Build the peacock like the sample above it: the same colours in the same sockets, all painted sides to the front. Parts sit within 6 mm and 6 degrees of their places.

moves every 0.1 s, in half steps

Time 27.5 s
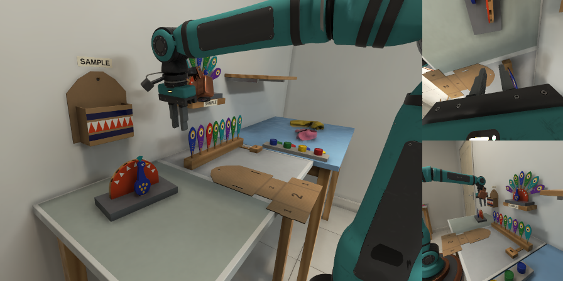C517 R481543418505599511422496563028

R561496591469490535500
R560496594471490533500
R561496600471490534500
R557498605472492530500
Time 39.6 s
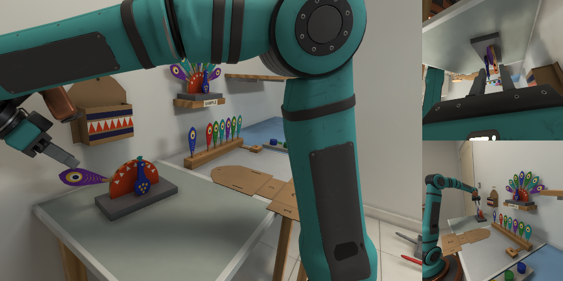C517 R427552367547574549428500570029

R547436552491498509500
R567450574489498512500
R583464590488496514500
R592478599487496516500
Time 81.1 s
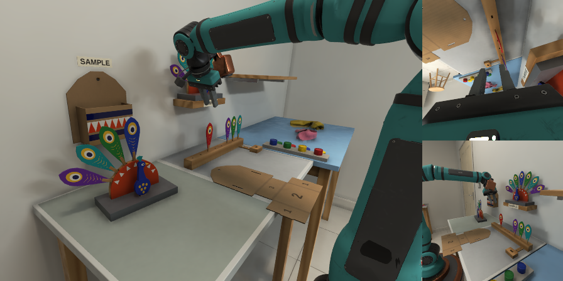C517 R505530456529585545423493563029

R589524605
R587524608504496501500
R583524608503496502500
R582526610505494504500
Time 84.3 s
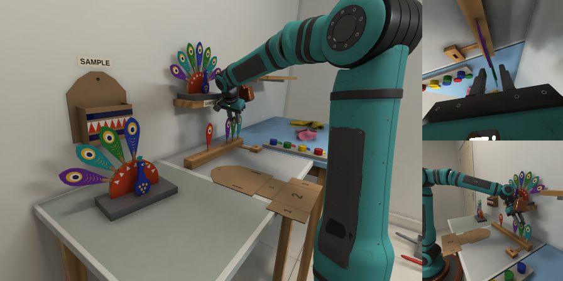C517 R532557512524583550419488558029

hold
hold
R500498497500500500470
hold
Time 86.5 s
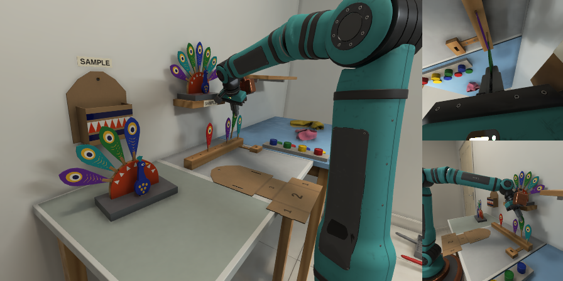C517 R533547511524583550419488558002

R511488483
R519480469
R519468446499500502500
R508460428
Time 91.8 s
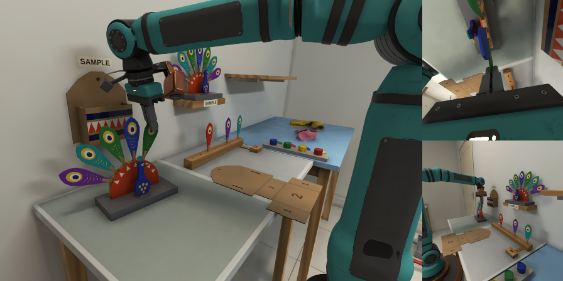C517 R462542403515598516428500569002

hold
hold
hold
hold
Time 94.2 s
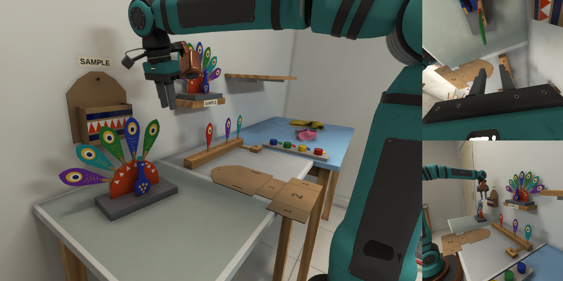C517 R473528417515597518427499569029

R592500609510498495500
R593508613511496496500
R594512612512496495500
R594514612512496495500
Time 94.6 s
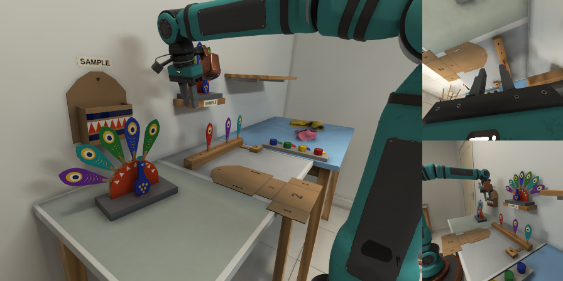C517 R488529436517596523426497567029

R592516611514496493500
R594518612515496494500
R592518611515496494500
R594518612515496494500
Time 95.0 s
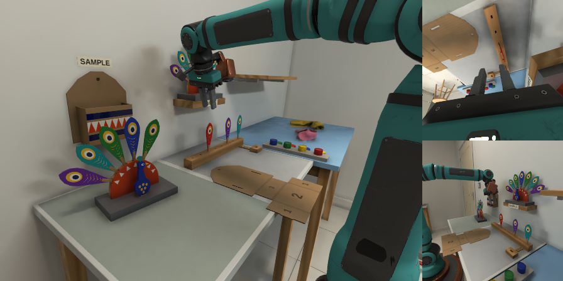C517 R502531452519594530424495565029

R591520612515496494500
R593520613515496494500
R592520612515494494500
R592518612515494494500
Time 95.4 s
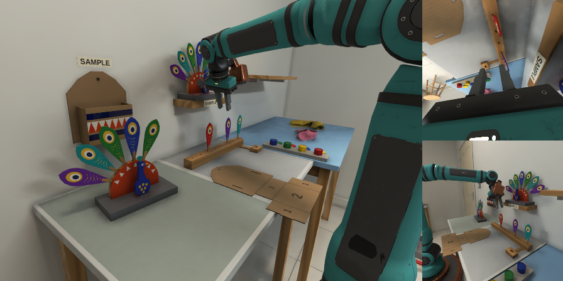C517 R518535473521590538422492562029

R589518612515496494500
R587520614515496494500
R586522616512496495500
R582522618512496495500
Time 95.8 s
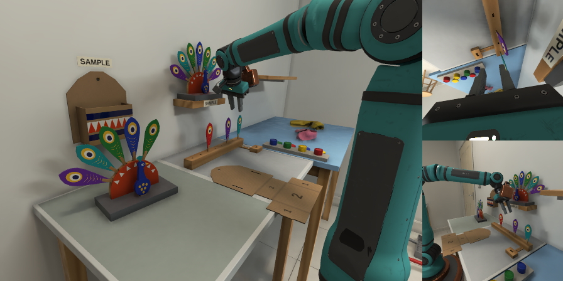C517 R533539492522587544421490560029

R571522617511498496500
R557522616510498498500
R538522607508498496500
R520520600
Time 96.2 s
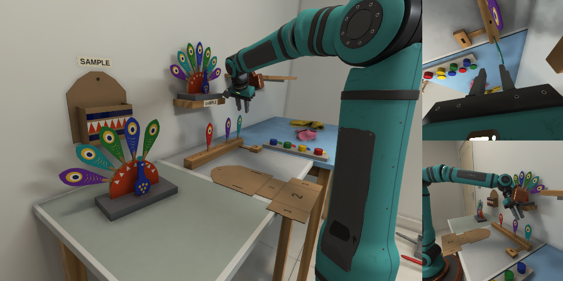C517 R542543511523584548420489558029

R504518579505498497500
R495516561
R493510533503500500500
R494502516
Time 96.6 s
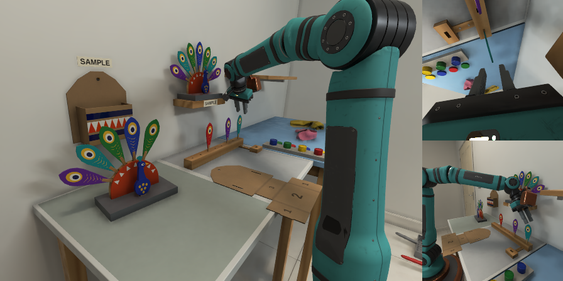C517 R541546521524583550419489558029

hold
hold
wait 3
R501496496
R500496494
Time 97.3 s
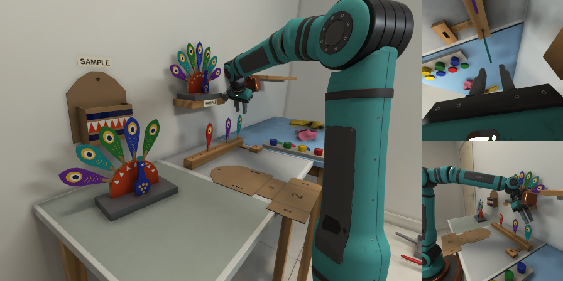C517 R541546521524583550419488558029

hold
hold
hold
R498518499
R496538499
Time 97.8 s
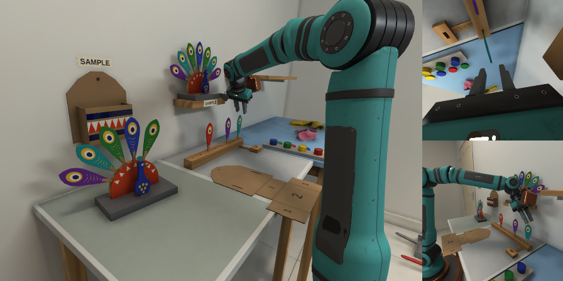C517 R541546521524583550419488558029

R494552500
R494552500
R497540500
R497528500
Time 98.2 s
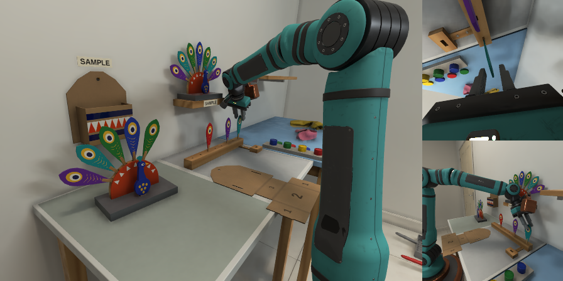C517 R540555522524583550419488558029

hold
hold
hold
R501498496502500501470
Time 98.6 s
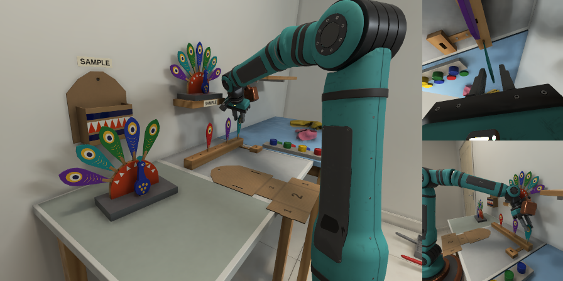C517 R540557522524583550419488558029

hold
hold
hold
hold
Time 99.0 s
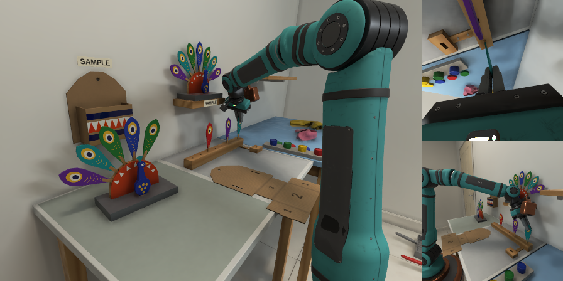C517 R540557522524583550419488558005

hold
hold
hold
hold
R497488500
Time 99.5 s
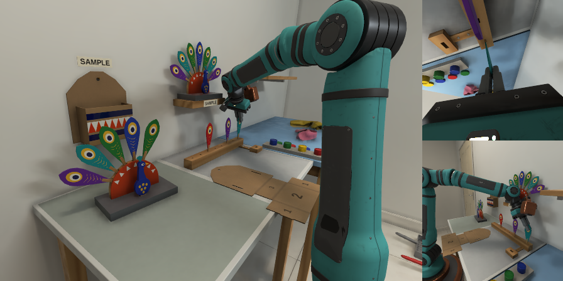C517 R540557522525583549419490558004

R498478499
R500464497
R501454496
R501450496
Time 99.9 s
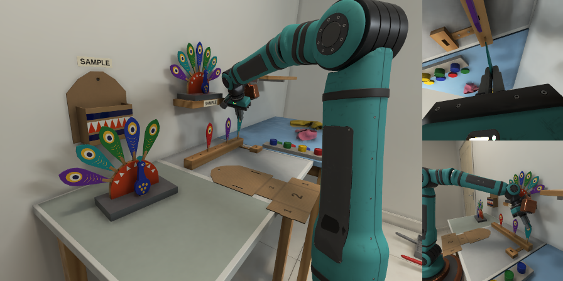C517 R541554521525583549419490558004

R503450497
R501462498
hold
hold
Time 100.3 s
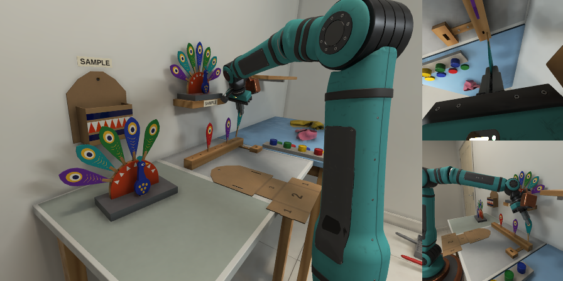C517 R541548521524583550419488558002

hold
hold
R510488482
R517480467
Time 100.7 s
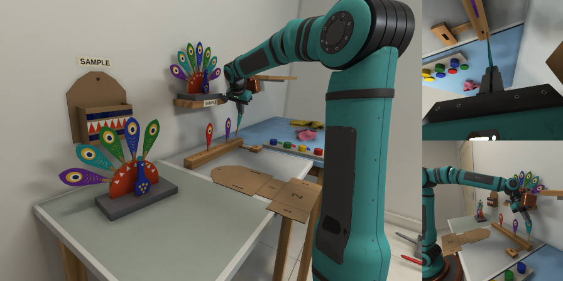C517 R541547521523583550419487558002

R517472446497500500500
R508470428495500503500
R491468409491502505500
R472466393486502507500
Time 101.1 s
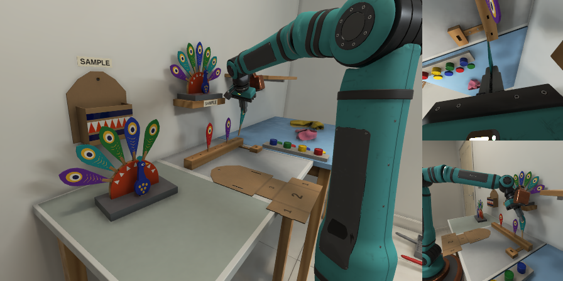C517 R543543511522585549420488558002

R453468379484502510500
R437472376481502510500
R425476375478502513500
R419478377475504513500
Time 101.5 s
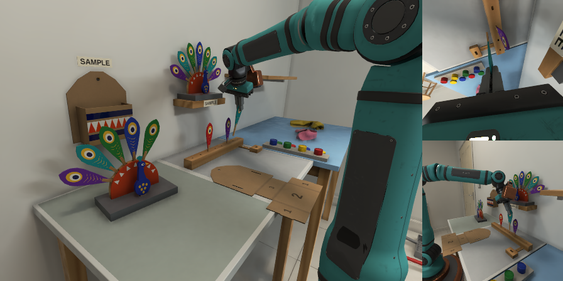C517 R535539494519589542421489560002

R415480378474504515500
R413482378473504516500
R411482378471504517500
R409482380470504518500
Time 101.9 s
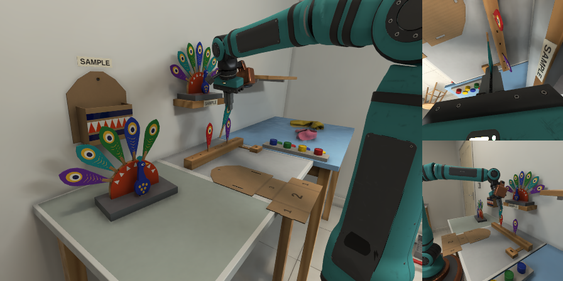C517 R519536471511596527424491564002

R408482379468504520500
R407484380469504518500
R408484380469504517500
R408486380472502517500
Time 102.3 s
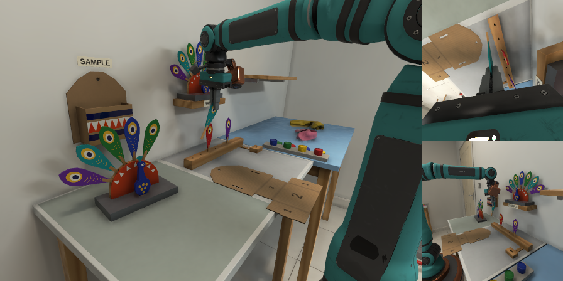C517 R506534454503599512426494567002

R406490382474502514500
R408494383477502514500
R410506387478502512500
R415518397481502512500
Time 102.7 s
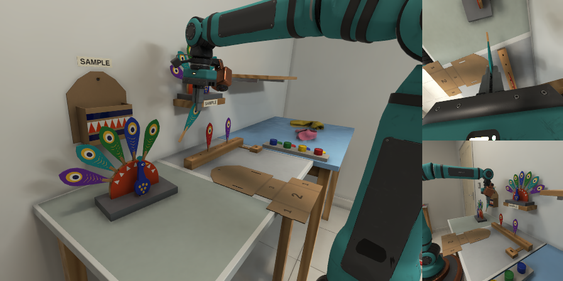C517 R489533433495600497427498568002

R426530413485502510500
R439538429488502508500
R456540448
R468536462
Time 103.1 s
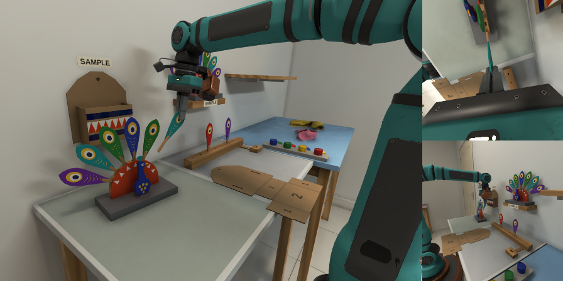C517 R478538420490599490428500569002

R482524478
R491512489
hold
hold
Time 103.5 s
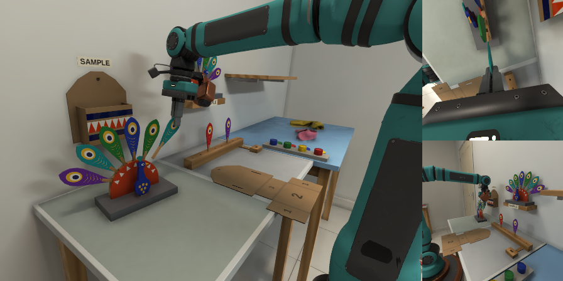C517 R476542417490599489428500569002

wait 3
R503498500
hold
hold
R503498500
hold
hold
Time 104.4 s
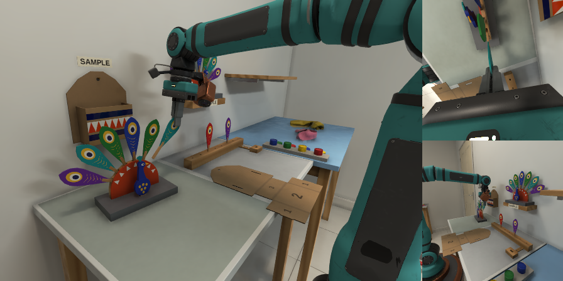C517 R476542418490599489428500569002

hold
R498504494498502501500
R494508489
R491512486
R491514486
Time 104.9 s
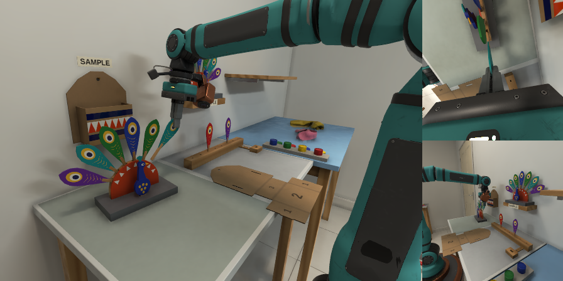C517 R475543417490599489428500570002

R488516486501500502500
R487520485
R486522483
R485524482
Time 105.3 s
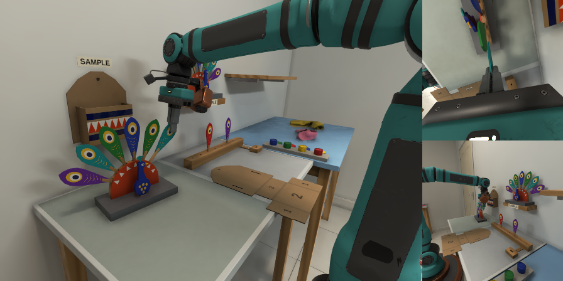C517 R473547414489599489428500570002

R486524483
R490520485
R494510490
hold
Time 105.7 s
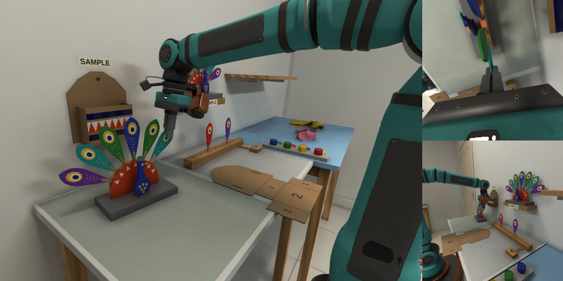C517 R471550412489599489428500570002

hold
hold
R500500497498500501527
hold
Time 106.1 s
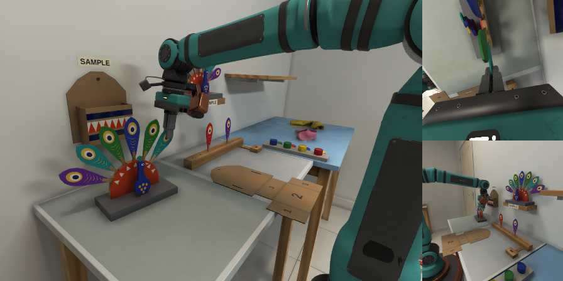C517 R470550412489599489428500570014

hold
R502498499500500500500
hold
hold
R508480506
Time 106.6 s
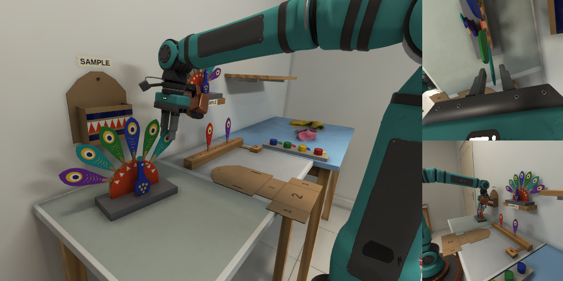C517 R470550412489599489428500570029

R514462514
R525444524502500499500
R533436533503500497500
R547438547507498496500
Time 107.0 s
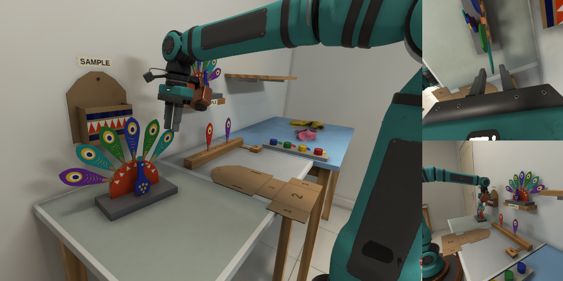C517 R473543415490599490428500570029

R560444565510498494500
R575462583516498491500
R585478596519498489500
R590494604522496486500
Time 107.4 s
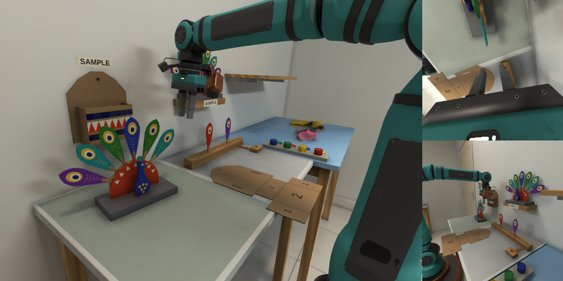C517 R484536428494600497427498569029

R591500609526496485500
R592506611529496482500
R592508611532496481500
R592510611533496480500
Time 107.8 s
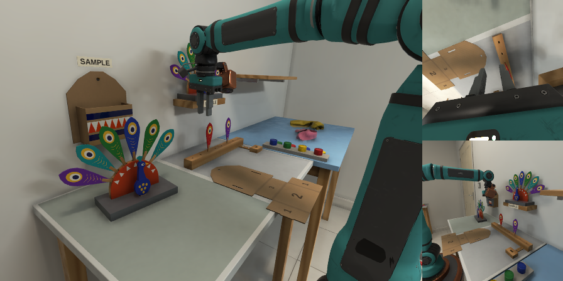C517 R497537444501600509426495567029

R591512613536494479500
R591512613535494479500
R588512613534494480500
R585514617531496482500
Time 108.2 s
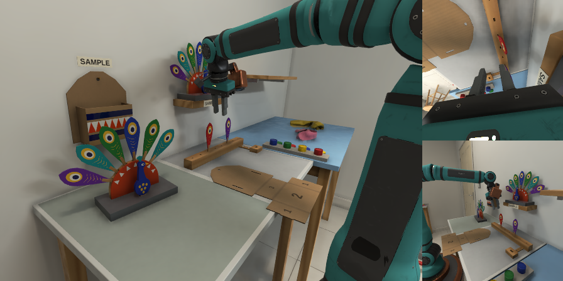C517 R514539465513595530423491563029

R579514617529496483500
R566516617525496485500
R550518615522496487500
R531520607518498489500
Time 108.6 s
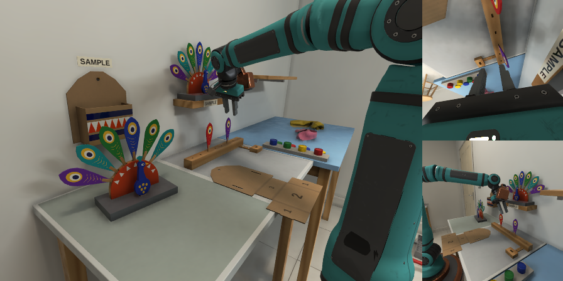C517 R525541482519589542421489560029

R515520598515498492500
R501518578511498494500
R493514557
R493510533504500498500
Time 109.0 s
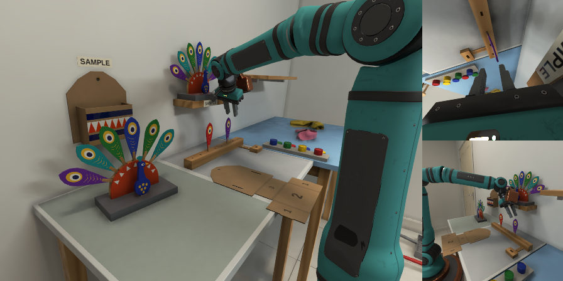C517 R527545499523585548419489558029

hold
hold
hold
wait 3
R500496494
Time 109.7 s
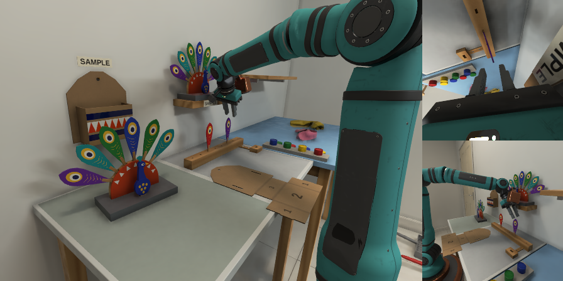C517 R526546501523584549419488558029

hold
hold
R500496497
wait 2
R498518499
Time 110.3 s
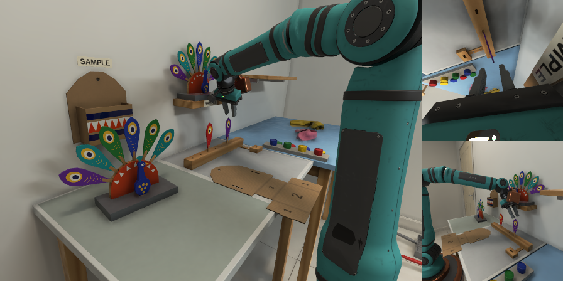C517 R526546500523584549419488558029

R496538502
R495552503
R496552502
R496540499
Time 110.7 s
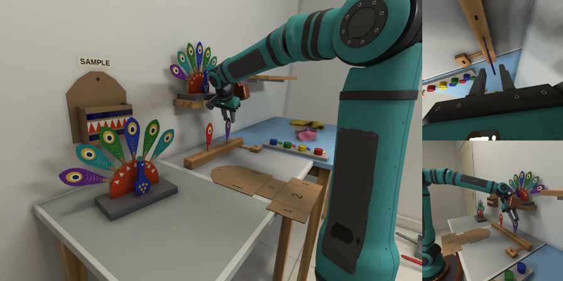C517 R525554501523584549419488558029

R498528499
R498514499
hold
hold
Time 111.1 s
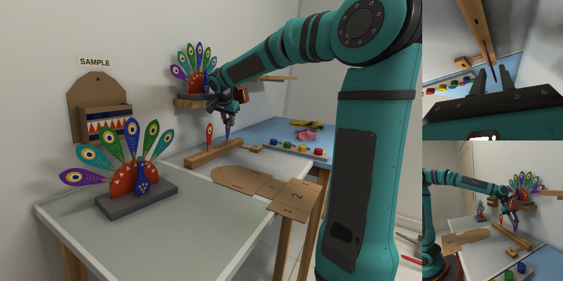C517 R525557501523584549419488558029

R500498497500500500470
hold
hold
hold
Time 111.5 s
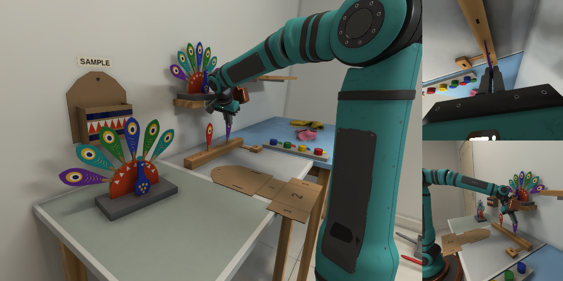C517 R525557501524584548419489558005

hold
hold
hold
hold
R498496499503500505500
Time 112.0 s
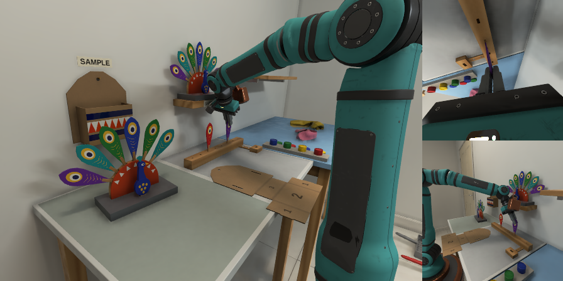C517 R525557501525584548419491558004

R498488499
R500480497
R500466497
R501456496
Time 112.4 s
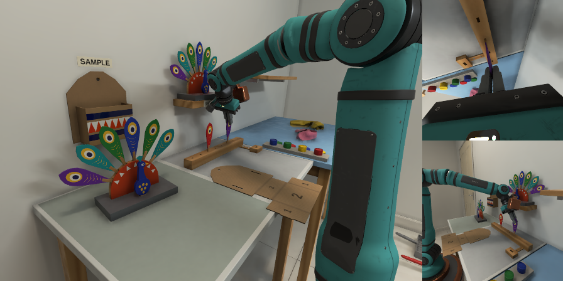C517 R525555501524585548419490558004

R503450497
R503450497
R501462498
hold
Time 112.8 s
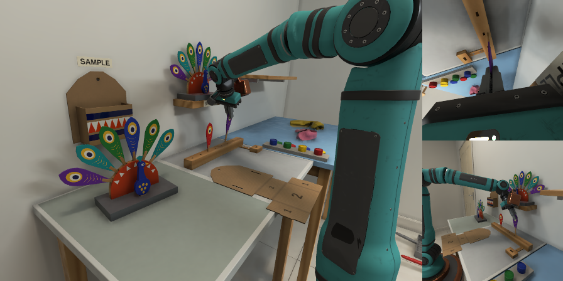C517 R526548501523584549419488558002

R500490497
hold
hold
R510488482
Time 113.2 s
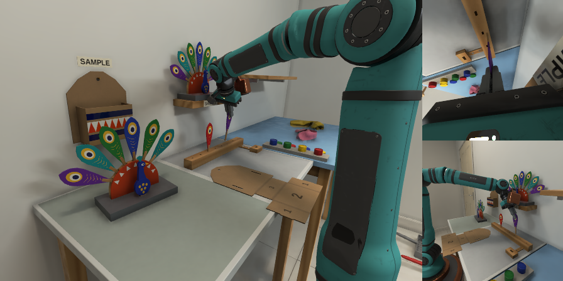C517 R526548501523584549419488558002

R519482469
R521476444495500503500
R513476427488500508500
R495482404478502513500
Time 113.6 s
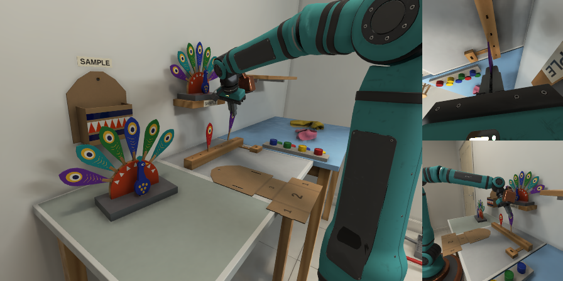C517 R528544492520586546420488558002

R479488387470502519500
R462494379466502523500
R452502382460502526500
R445506392459502527500
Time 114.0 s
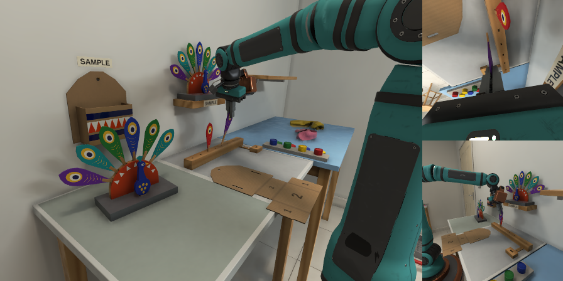C517 R523544473509595529422489562002

R441510402458502526500
R440510410459502527500
R442510414460502528500
R442512414458504528500
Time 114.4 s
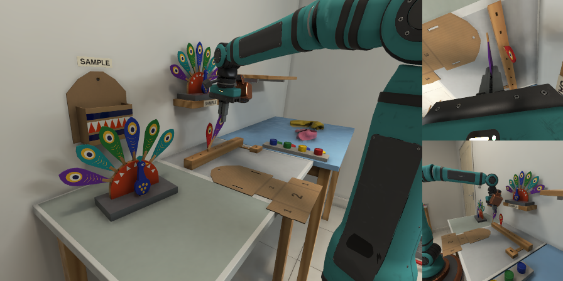C517 R513546458495600506424492565002

R441514416459504529500
R436516415458502528500
R429518413459502528500
R420522410458502527500
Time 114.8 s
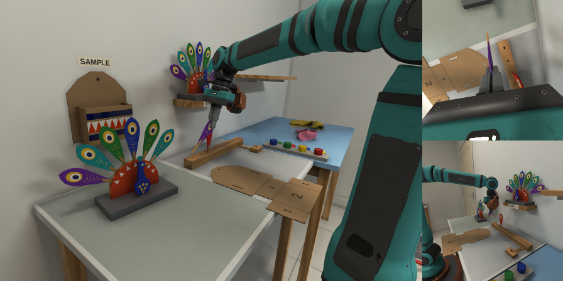C517 R504549446481597486426495567002

R412526406460502527500
R412530408464502525500
R418532415470502520500
R436530431478502514500
